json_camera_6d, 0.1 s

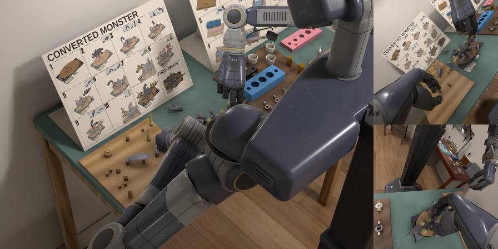R 140 -74 1760, -1 66 75, -8 75 -66, 21, tips 15 30 125, 24 67 126, 6 65 126, -10 40 66, -21 39 59. L -18 85 1558, -1 68 73, 38 68 -63, 11, tips 15 -34 125, 24 -60 125, 6 -60 125, -10 -40 66, -22 -39 59. Base. Camera 1345, 1 -68 -73
{"right": {"position": [0.140, -0.074, 1.760], "rotation": [0.997, 0.067, -0.044, -0.080, 0.746, -0.661], "gripper": 0.021, "thumb": [0.015, 0.030, 0.125], "index": [0.024, 0.067, 0.126], "middle": [0.006, 0.065, 0.126], "ring": [-0.010, 0.040, 0.066], "little": [-0.021, 0.039, 0.059]}, "left": {"position": [-0.018, 0.085, 1.558], "rotation": [0.925, -0.275, 0.264, 0.381, 0.676, -0.630], "gripper": 0.011, "thumb": [0.015, -0.034, 0.125], "index": [0.024, -0.060, 0.125], "middle": [0.006, -0.060, 0.125], "ring": [-0.010, -0.040, 0.066], "little": [-0.022, -0.039, 0.059]}, "base": [0.000, 0.000, 0.000]}

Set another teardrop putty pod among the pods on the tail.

{"right": {"position": [0.140, -0.074, 1.760], "rotation": [0.997, 0.067, -0.044, -0.080, 0.746, -0.661], "gripper": 0.013, "thumb": [0.015, 0.034, 0.124], "index": [0.024, 0.061, 0.126], "middle": [0.006, 0.060, 0.125], "ring": [-0.010, 0.040, 0.065], "little": [-0.022, 0.039, 0.059]}, "left": {"position": [-0.018, 0.085, 1.558], "rotation": [0.925, -0.275, 0.263, 0.381, 0.677, -0.630], "gripper": 0.011, "thumb": [0.015, -0.034, 0.125], "index": [0.024, -0.059, 0.125], "middle": [0.006, -0.060, 0.125], "ring": [-0.010, -0.040, 0.066], "little": [-0.021, -0.039, 0.059]}, "base": [0.000, 0.000, 0.000]}
